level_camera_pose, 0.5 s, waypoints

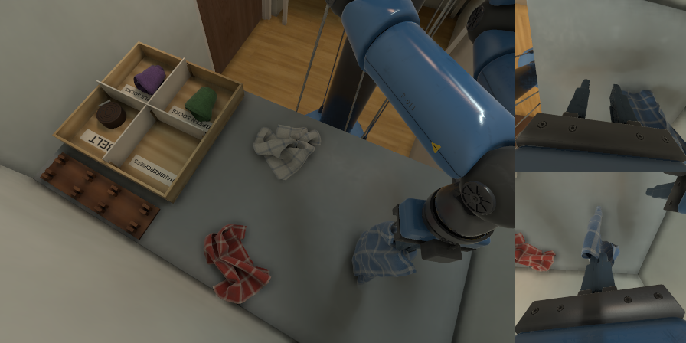R 231 457 54, 3 100 -10, 98 -4 -17, 2. L 376 546 125, 0 100 0, -47 0 -88, 36. Base. Camera 731, -4 93 37, 100 4 0
R558614263503600490598496483002 L594636281500600500453500412036 B500500500

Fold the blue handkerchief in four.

R558614263503600490598496483001
